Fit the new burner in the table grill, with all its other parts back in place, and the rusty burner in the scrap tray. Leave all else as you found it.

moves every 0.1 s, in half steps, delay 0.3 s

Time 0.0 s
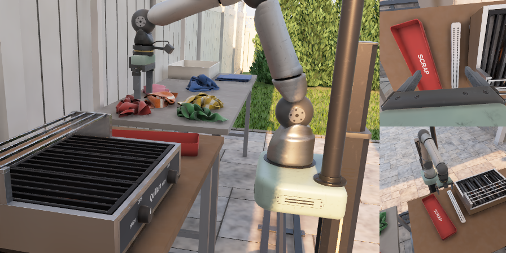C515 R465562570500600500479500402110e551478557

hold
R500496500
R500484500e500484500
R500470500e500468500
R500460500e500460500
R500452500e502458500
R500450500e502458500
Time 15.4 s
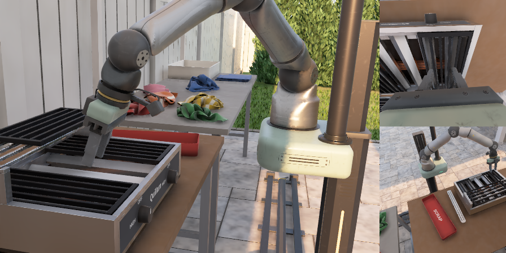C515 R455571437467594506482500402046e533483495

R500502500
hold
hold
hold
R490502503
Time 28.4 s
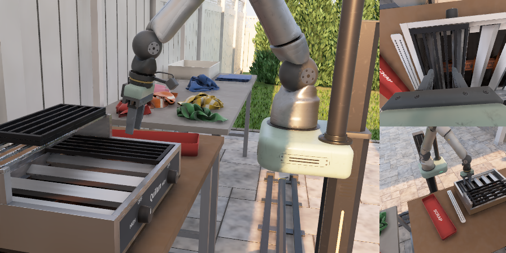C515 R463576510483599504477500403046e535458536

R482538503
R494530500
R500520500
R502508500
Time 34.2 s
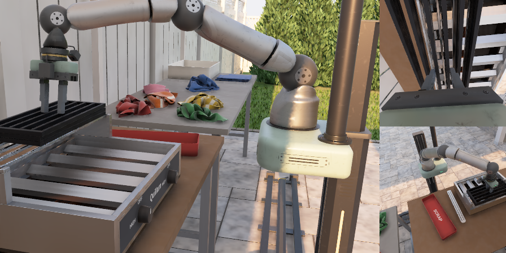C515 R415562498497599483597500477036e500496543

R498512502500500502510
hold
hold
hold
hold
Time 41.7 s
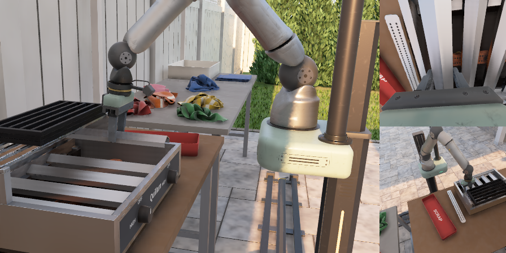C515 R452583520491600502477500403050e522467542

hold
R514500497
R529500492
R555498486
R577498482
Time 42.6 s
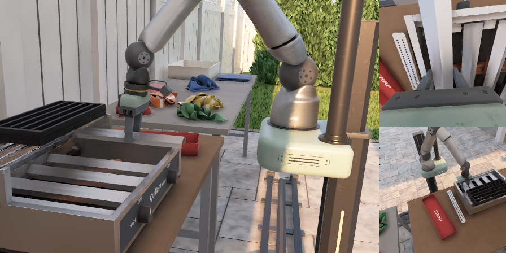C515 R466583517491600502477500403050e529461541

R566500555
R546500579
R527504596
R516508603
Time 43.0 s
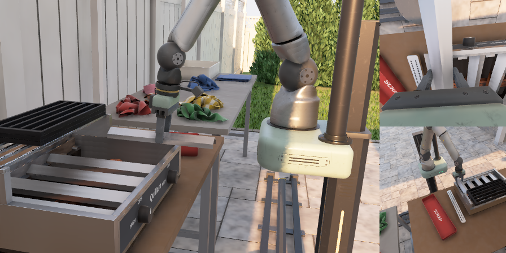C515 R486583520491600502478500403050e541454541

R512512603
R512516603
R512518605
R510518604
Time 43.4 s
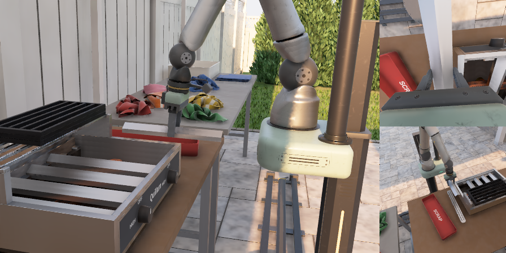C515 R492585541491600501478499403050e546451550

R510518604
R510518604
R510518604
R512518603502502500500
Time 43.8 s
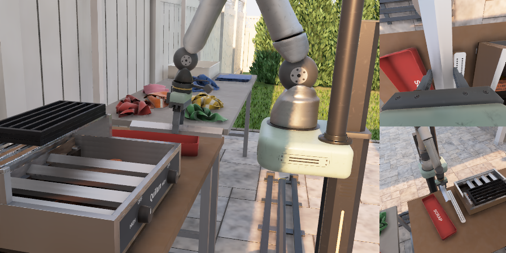C515 R494589565491600501478499403050e544451561

R512520603
R510520604
R510520604
R509520602e509526574
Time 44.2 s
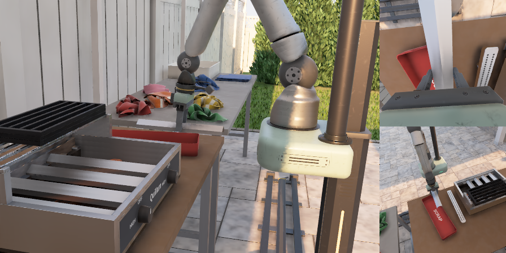C515 R496594588491600502477500403050e543455574

R509520602
R512520603
R511520601
R509522602
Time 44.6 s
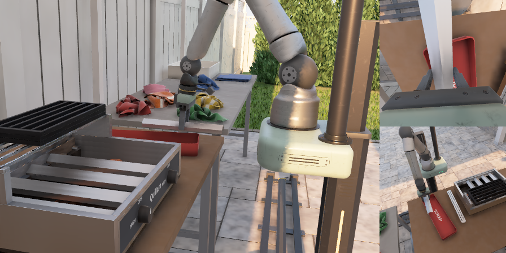C515 R498599611491600502477500403050e543460590

R509528602
R509536594
R508544576
R506546556
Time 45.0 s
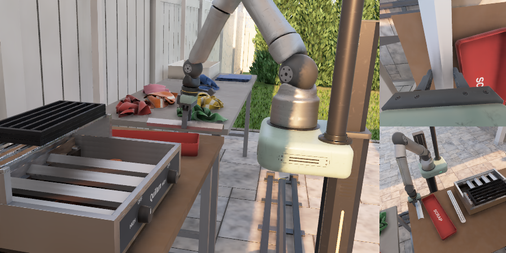C515 R501604634491600502477500403050e546468605

R502542530
R501532510
R498516500
R500504500
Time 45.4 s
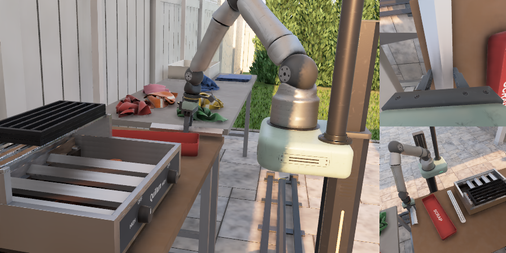C515 R502614650491600502477500403050e547479618

hold
hold
R500502500500500500510
R500502500500500500508
hold
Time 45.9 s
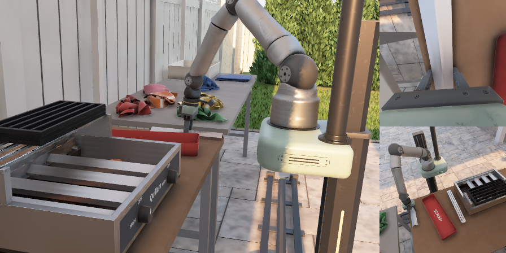C515 R502617650491600502477500403050e545482620

hold
hold
hold
R500488500
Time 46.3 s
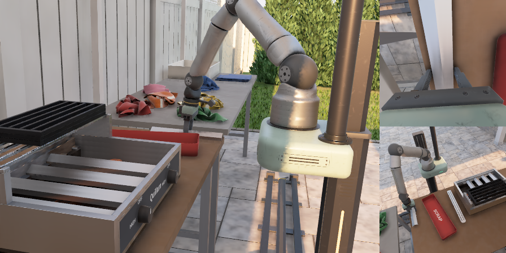C515 R502618650491600502477500403058e545482620

R500472498
R500456494
R497444488
R491442463
R483448435
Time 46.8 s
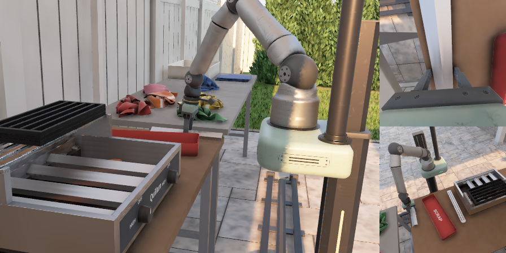C515 R502615650491600502477500403058e546480619

R478458415
R479470407
R479478403
R477480401
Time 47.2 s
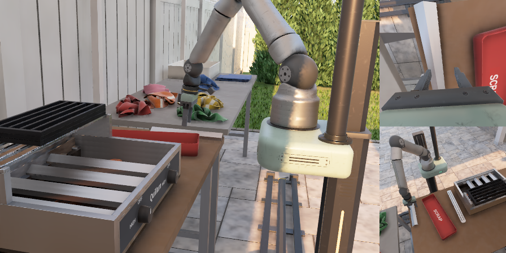C515 R500602642491600502477500403058e548470610

R477482399
R475482400
R475482402
R477482401
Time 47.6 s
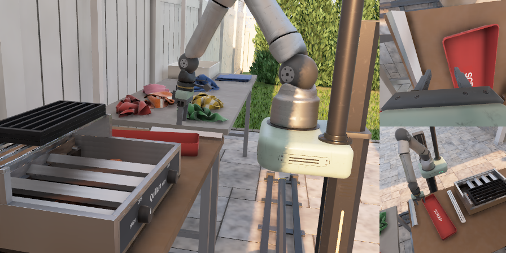C515 R495597620491600502477500403058e545462596

R479484401
R477484401
R475482402
R477482399
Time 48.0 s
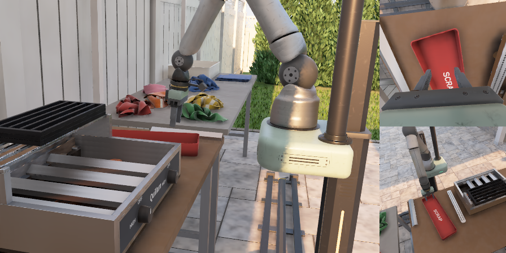C515 R490593598491600502477500403058e542458582

R477482399
R477482401
R477482401
R477482401
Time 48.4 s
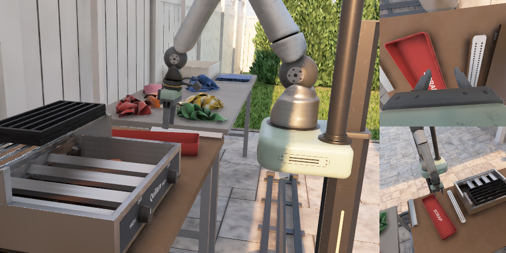C515 R485589576491600502477500403058e540455569

R477482401
R477482401
R477484401e492506467
R475484402
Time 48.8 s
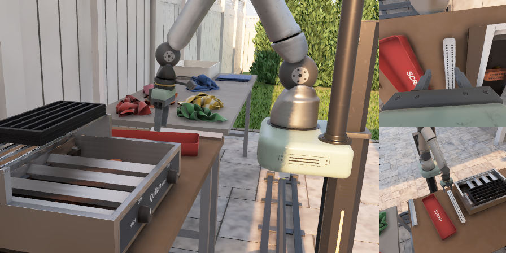C515 R480585553491600502477500403058e539454557

R475482402
R477482401
R477482401
R477484403
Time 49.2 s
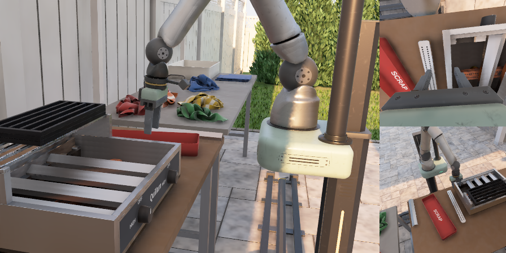C515 R475581531491600502477500403058e538455548

R479484411
R482486423
R486490441
R489494459
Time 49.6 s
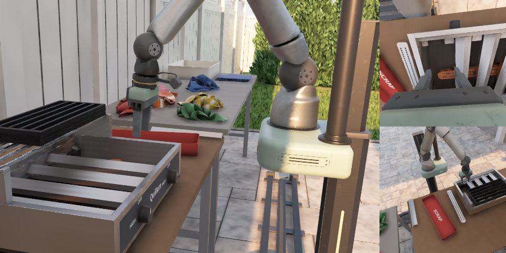C515 R470577509491600502477500403058e535458539

R494494478
R499498492
R500500498
hold
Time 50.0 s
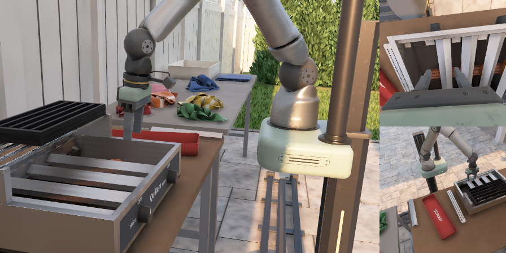C515 R466574495491600502477500403058e532461533

hold
R488506503
R472512506500498500500
R449526512
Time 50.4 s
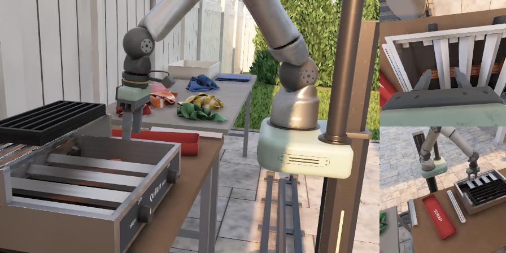C515 R466574494491600502477500403058e532461532

R433538515
R431554515
R439562514
R461560511
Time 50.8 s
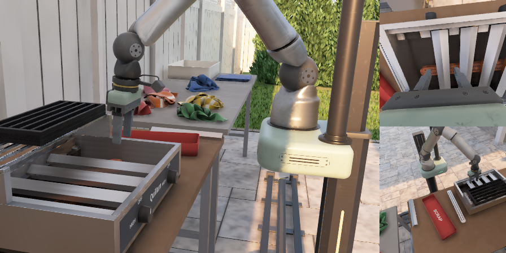C515 R458578496491600502478500403058e527465532

R484554503
R496544498
R500536500
R500520500
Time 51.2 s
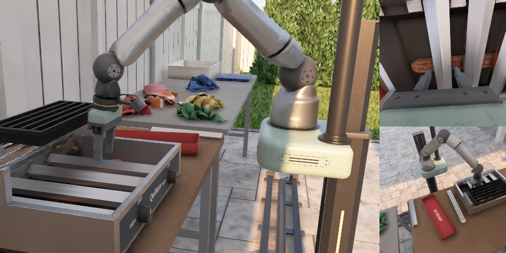C515 R447591498492600502478500403058e516476531

R500508500
R500502500
hold
hold
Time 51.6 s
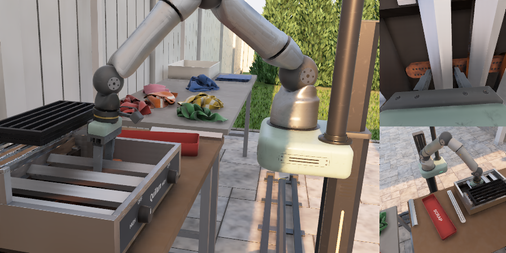C515 R447598498491600502478500403058e513481529

R500500500500500500460
R500500500500500500460
R500500500500500500460
R500500500500500500490
R500500500500500500490
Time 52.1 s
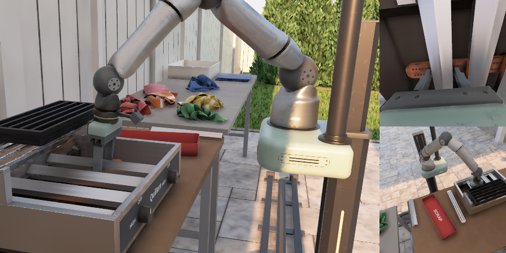C515 R447598498491600502478500403049e513481529

R500500500500500500490
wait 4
R500488500
R500472500
R500452500
R500438500
R500444500
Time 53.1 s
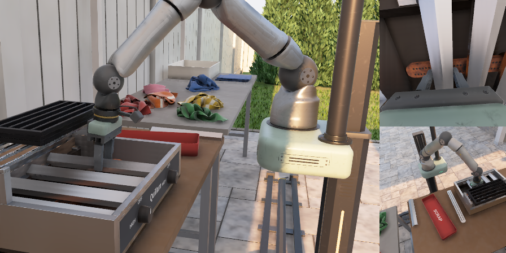C515 R447596498491600502478500403050e513480530

R500460500
R500480500
R500492500
R500498500
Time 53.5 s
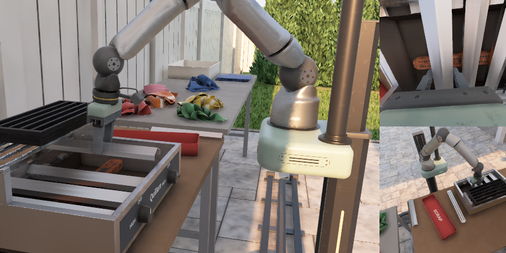C515 R447585498491600502478500403050e517475532

hold
hold
R512500505
R529500512
R552496520
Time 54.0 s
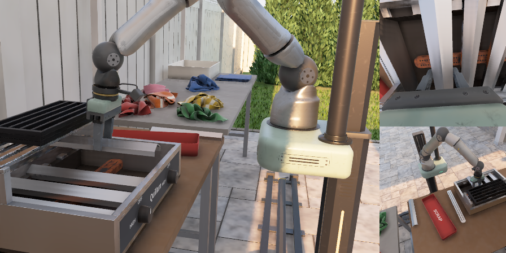C515 R447583498491600502478500403050e518473532

R572496531
R587498538
R593500541
R594500547
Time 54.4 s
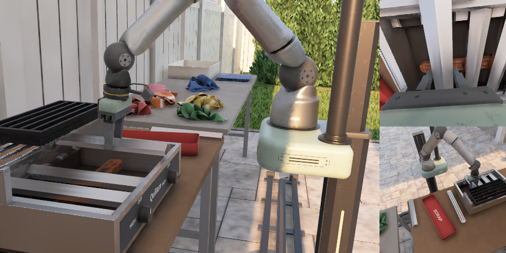C515 R455583502491600502478500403050e522469533

R590498554
R579498566
R566498579
R543500591
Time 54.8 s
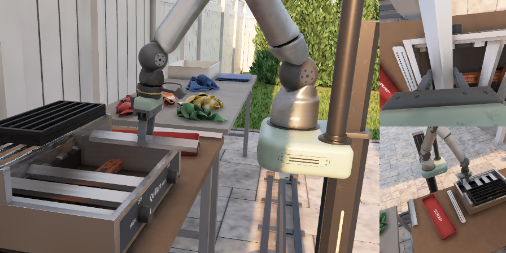C515 R476583512491600502478500403050e534459538

R525502600
R516506603
R512510603
R510512606e500500552
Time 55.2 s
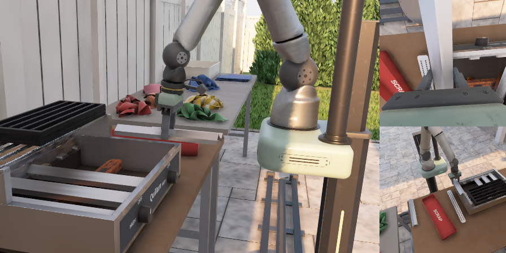C515 R488583530491600502478500402050e543452546

R510512606e498502554
R510512604e498504552
R509512602e500508552
R512514603
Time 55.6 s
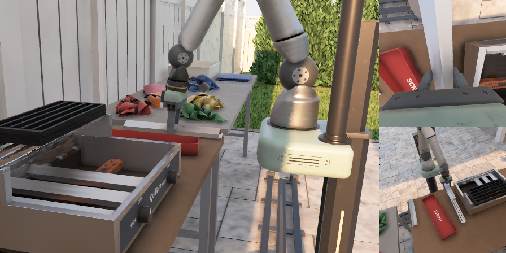C515 R491586554491600502478500402050e545451557

R512514603
R510514604
R510514604
R510514604
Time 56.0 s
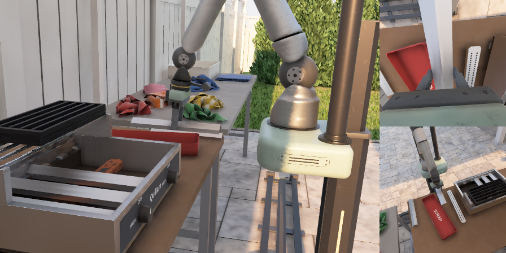C515 R493589577491600502478500402050e544453569

R510514604
R509516602
R509518602
R511524599
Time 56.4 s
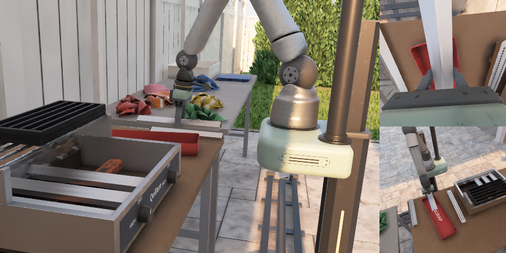C515 R495593601491600501478500402050e545456583

R509532596
R508542576
R506550554
R502558528
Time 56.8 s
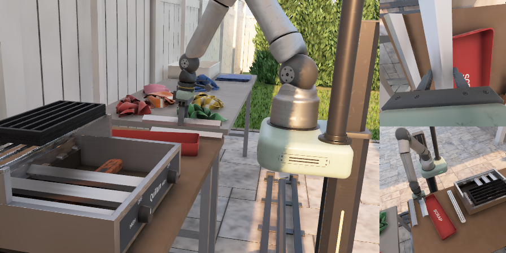C515 R497598623491600501478500402050e546463597

R499562508
R500552498
R500536498
R500518500
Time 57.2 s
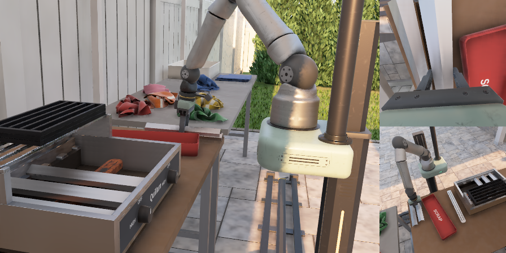C515 R498611634491600502478500403050e543472608

hold
R500500498
hold
hold
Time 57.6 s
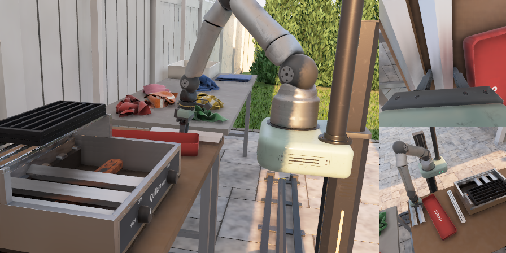C515 R498617633491600502478500403050e538478611

R500502500500500500510
R500502500500500500508
hold
hold
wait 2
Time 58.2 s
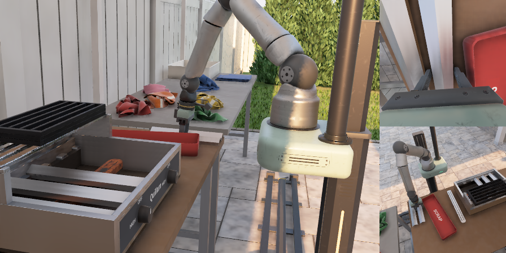C515 R498618633491600502478500403058e538478611

R500488500
R500472500
R502448500
R500430498
R497428484
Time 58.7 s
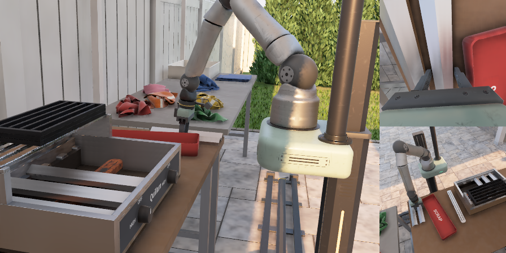C515 R498616633491600502478500403058e538478611

R492438467
R486454441
R482468417
R477478403
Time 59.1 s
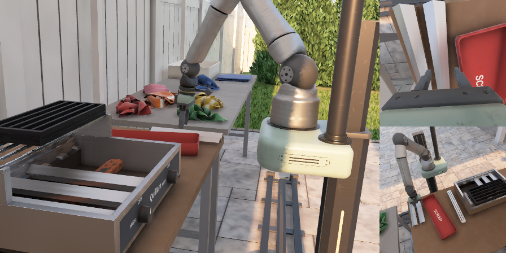C515 R497601631491600502478500403058e545468605

R477484401
R477486401
R477486401
R477486401
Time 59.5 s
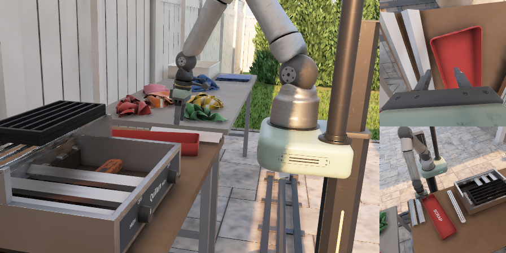C515 R493594612491600502478500403058e544461592

R477486401e490488451
R477486401
R477486401
R477486401
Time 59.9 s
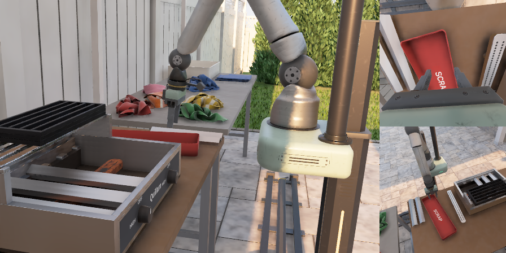C515 R488591590491600502478500403058e541457579

R477486401
R477486401
R477486401
R477486401
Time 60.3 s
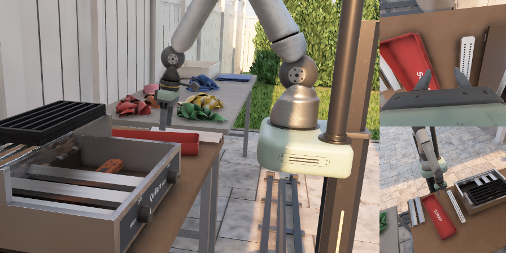C515 R483588567491600502478500403058e539455567

R477486401
R475486402
R475486402
R477486401
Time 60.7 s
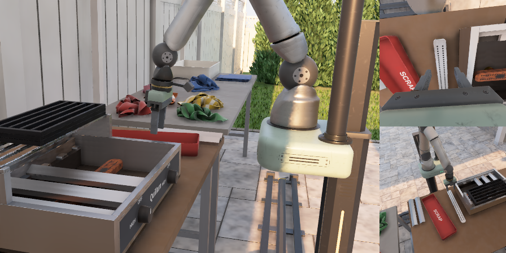C515 R478585545491600502478500403058e538454555

R479486401
R477484401
R477484403
R477486401
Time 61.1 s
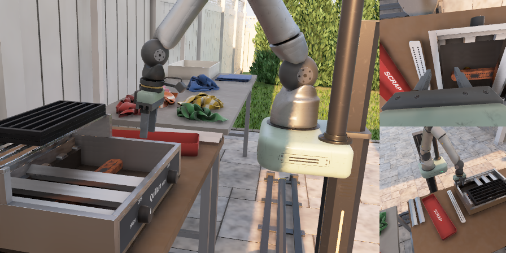C515 R473581523491600502478500403058e535456545

R477486401
R477486401
R477486403e479528461
R479488411
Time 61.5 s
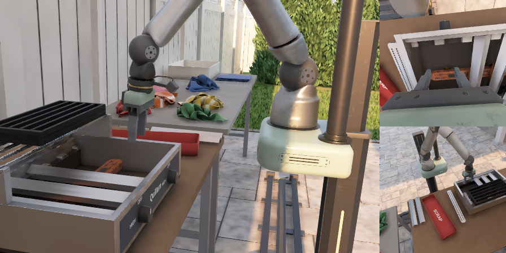C515 R468578501491600502478500403058e533460535

R480490425
R486492443
R491494459
R494496478
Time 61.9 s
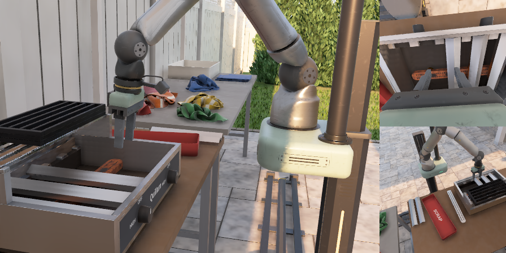C515 R463575480491600502478500403058e528466526

R497498492
hold
hold
hold
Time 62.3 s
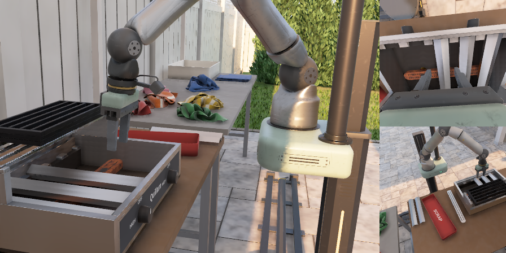C515 R461574472491600502478500403058e526469521

R488506503
R472514506
R451526512
R433538517
R429554517
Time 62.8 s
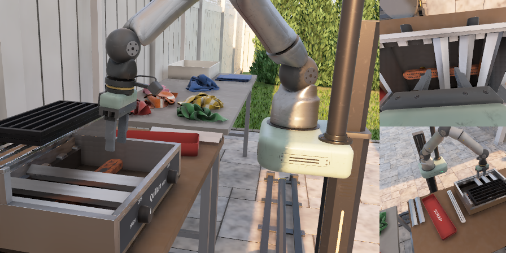C515 R459575473491600502478500403058e526470521

R439562514
R463560509
R484554503
R496544500
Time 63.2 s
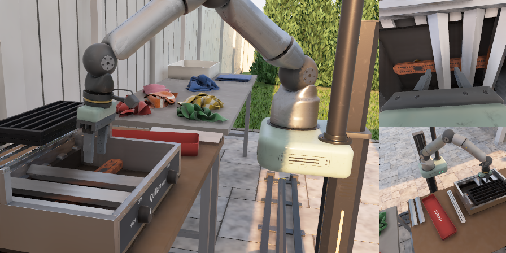C515 R445585476492600502478500403058e517480520

R500536500
R500522500
R500510500
hold
